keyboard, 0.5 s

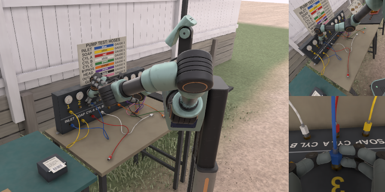R -360 823 1614, -21 96 18, -66 0 -75, 12, tips 0 -16 129, 12 11 130, -12 13 129. L -111 428 985, -2 34 94, 91 40 -12, 126, tips 0 102 126, 12 -103 129, -12 -103 129. Base. Camera 981, 1 42 91, 100 -3 0

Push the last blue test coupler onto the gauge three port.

R> z6 thumb 0 -18 9 index 0 16 7 middle 0 15 6
